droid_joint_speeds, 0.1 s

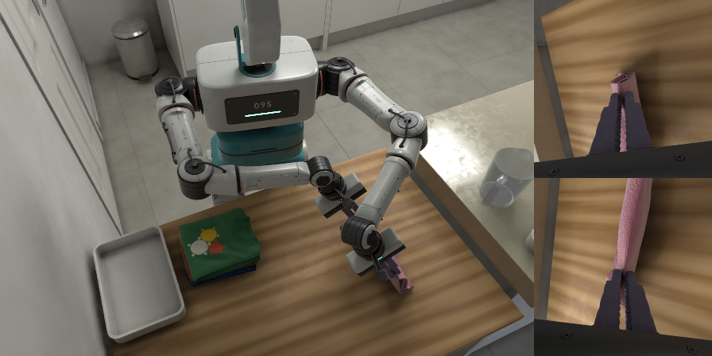R joints 90 -5 -93 85 -96 56 81, 403 237 924, 9 51 -85, 20 -85 -49, 7. L joints 99 21 -108 68 -98 100 55, 570 271 925, 0 50 -87, 20 -85 -49, 7. Torso joints 338. Base. Camera 1022 -119 1952, -62 9 -78, 17 99 -2

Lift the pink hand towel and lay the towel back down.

[0.28, -0.25, 0.11, -0.24, 0.22, 0.41, -0.03, 0.96, 0.18, 0.29, 0.18, 0.23, 0.14, -0.01, -0.06, 0.95, 0.000, 0.000, 0.000, 0.00]
